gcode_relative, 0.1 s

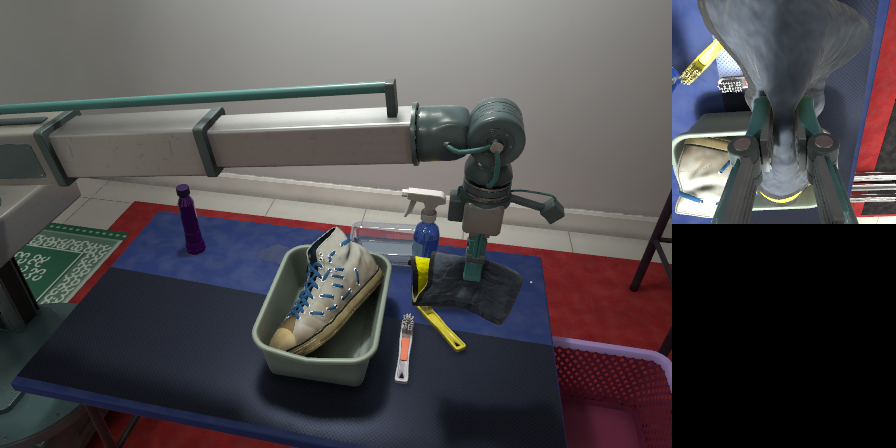R 1009 7 277, 1 0 -100, 0 -100 0, 12. Camera 950 -634 812, -19 78 -59, 97 22 -2

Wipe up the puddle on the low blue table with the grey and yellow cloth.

G91 G1 X-17.2 Y10.6 Z12.3 A0.0 B0.0 C0.0 S6.6
